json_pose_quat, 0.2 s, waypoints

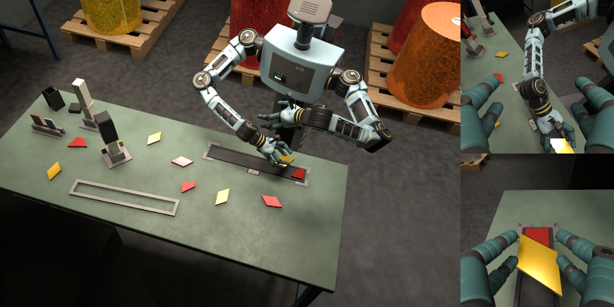R 355 143 95, -25 82 -52, 96 28 -1, 45, tips 19 -31 131, 19 30 131, -19 32 131, -19 -32 131. L 422 64 390, -22 -79 -57, -96 27 0, 89, tips 19 53 131, 19 -53 131, -19 -53 131, -19 53 131. Base. Camera 1254 347 1297, -53 -28 -80, -53 85 5
{"right": {"position": [0.355, 0.143, 0.095], "rotation": [0.395, -0.523, -0.696, -0.292], "gripper": 0.045, "thumb": [0.019, -0.031, 0.131], "index": [0.019, 0.030, 0.131], "middle": [-0.019, 0.032, 0.131], "ring": [-0.019, -0.032, 0.131]}, "left": {"position": [0.422, 0.064, 0.390], "rotation": [0.367, 0.534, -0.708, 0.280], "gripper": 0.089, "thumb": [0.019, 0.053, 0.131], "index": [0.019, -0.053, 0.131], "middle": [-0.019, -0.053, 0.131], "ring": [-0.019, 0.053, 0.131]}, "base": [0.000, 0.000, 0.000]}

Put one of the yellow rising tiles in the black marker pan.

{"right": {"position": [0.344, 0.177, 0.074], "rotation": [0.392, -0.525, -0.696, -0.295], "middle": [-0.019, -0.008, 0.115], "ring": [-0.019, 0.008, 0.115]}, "left": {"position": [0.422, 0.064, 0.391], "middle": [-0.019, -0.052, 0.131], "ring": [-0.019, 0.052, 0.131]}, "base": [0.000, 0.000, -0.001]}
